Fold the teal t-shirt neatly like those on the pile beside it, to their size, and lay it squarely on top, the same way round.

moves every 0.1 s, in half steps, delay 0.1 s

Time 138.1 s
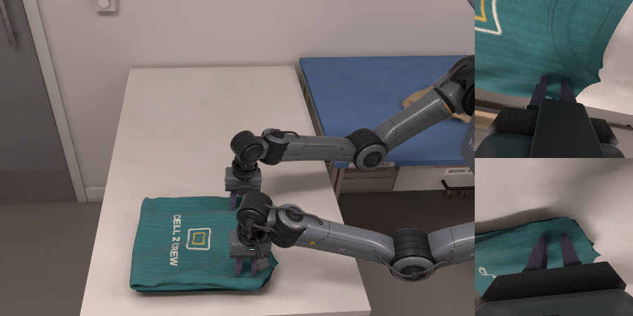C540 R506751489493600500599507507029e595715514 L510751433493600499600507507029e601715420

R503506492 L502504509
R503506492 L502504509
R503506492 L501506507
R503506492 L501504507
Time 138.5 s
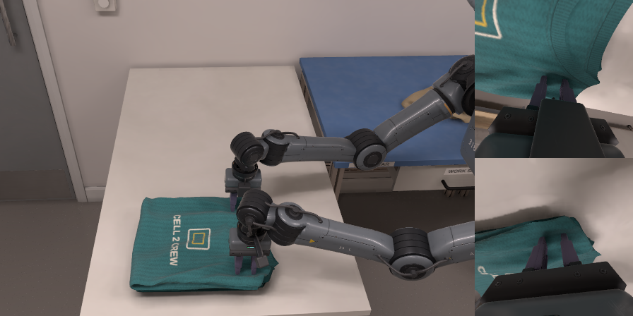C540 R506751488493600500599507507029e595715514 L510751435493600499599507507029e601715421

L501504507
hold
hold
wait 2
R503502497498500501500 L503500503501500502500
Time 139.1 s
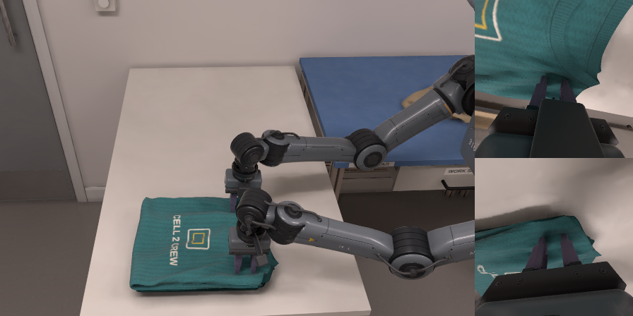C540 R506751488493600500599507507029e595715514 L510751436493600499599507507029e601714421

R503498497500500503500 L504496502501500504500
R503490497500500506500 L503490500500500506500
R502482499498500507500 L502480499499500508500
R500474500498500510500 L500472497499500511500
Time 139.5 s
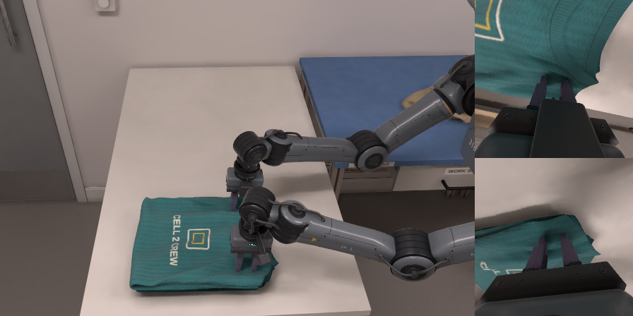C540 R507749487490599500599510507029e595716514 L510749436490599499599510507029e602716421

R498466504499500511509 L499468496499498511509
R497460505499500511500 L498462494499498511500
R495456507498500513517 L498456491501500513517
R495456510499500514500 L498454489499500514500
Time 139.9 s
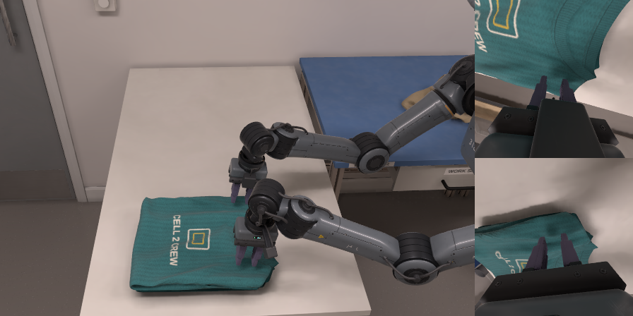C540 R506741488481598499598519507029e597718514 L510741435481598498598519508029e604718420

R496456511499500514523 L497454487498500513525
R496454511499500511500 L497454487499500511500
R493452514499500511508 L497452484501500513508
R492450515499500514500 L495452483499500514500
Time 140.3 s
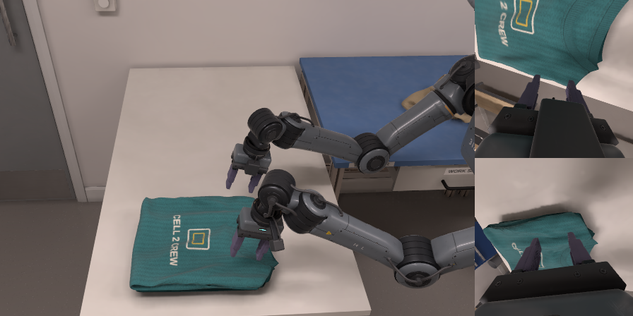C540 R505731491472596498596528507061e598720515 L510731432471596498595529508060e604719419

R493452517499500514508 L497452481498500513508
R492452518499500514500 L496452480498500513500
R490452519499500514508 L494450478499500514508
R492450518499500511500 L494450478499500514500
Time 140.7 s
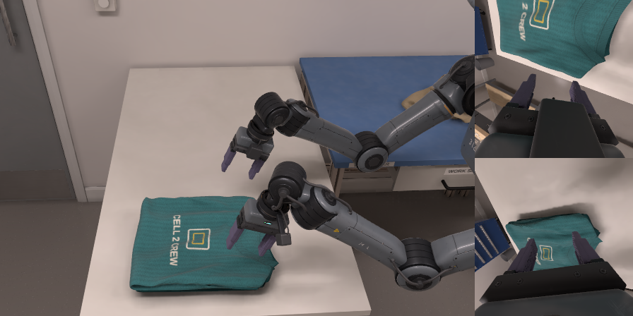C540 R504720494461592497592539507077e597719517 L509720428461592497592539507076e604719417

R492450518499500511508 L496450477498500513508
R492448521499500514500 L496450477499500511500
R492448521499500514508 L495448476501500513508
R490448522498500513500 L495448476499500514500
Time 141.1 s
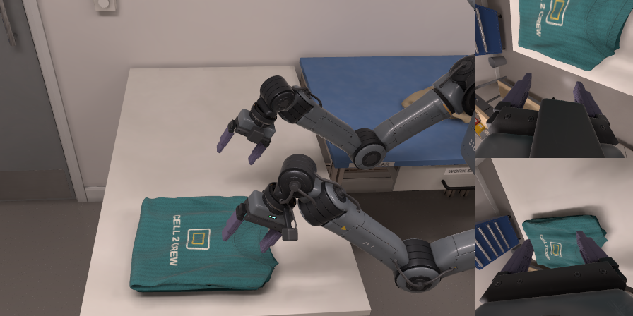C540 R502709499452588496588548506093e595718518 L508709423452588497588548507092e603718415

R490450522498500513500 L496448474499500514500
R492452521501500513500 L496452477499500514500
R493456519501500513500 L497456479499500511500
R495464515499500511500 L497464481498500510500
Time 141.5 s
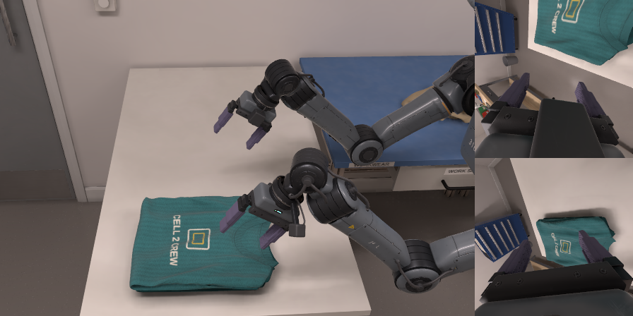C540 R500698503444583496583556506094e593715519 L507698417443582496582557507094e602716413

R496472511499500508500 L498470486499500508500
R497480508500500506500 L499480490500500506500
R498486507498500504500 L498486494498500504500
R500492503 L497494497500500503500
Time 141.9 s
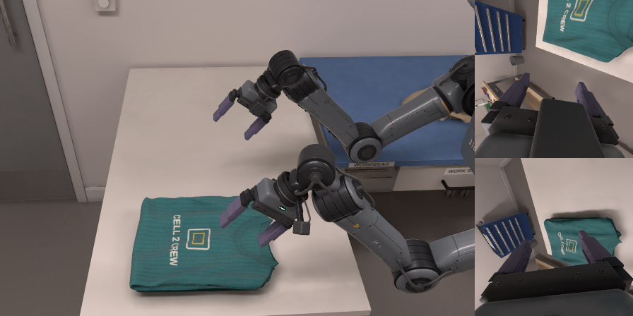C540 R499692506439579495579561506094e592714520 L506692414439579495579561506094e601715412

hold
R500500500
hold
hold
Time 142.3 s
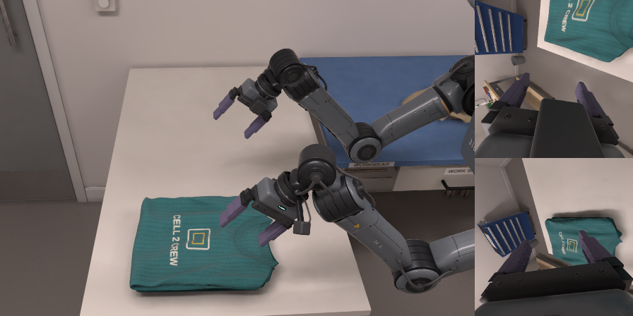C540 R499691506439579495579561506094e592714520 L506691414438578496578562506094e601715412

hold
hold
hold
hold
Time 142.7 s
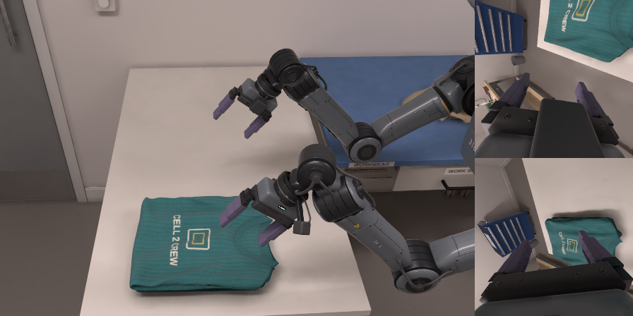C540 R499691506439579495579561506094e592714520 L506691414438579496578562506094e601715412

hold
hold
hold
hold
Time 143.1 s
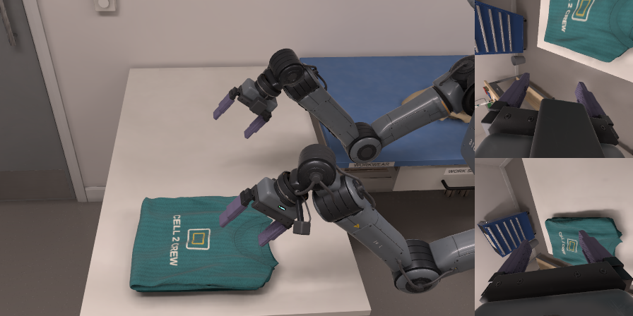C540 R499691506439579495579561506094e592714520 L506691414438579496578562506094e601715412

done
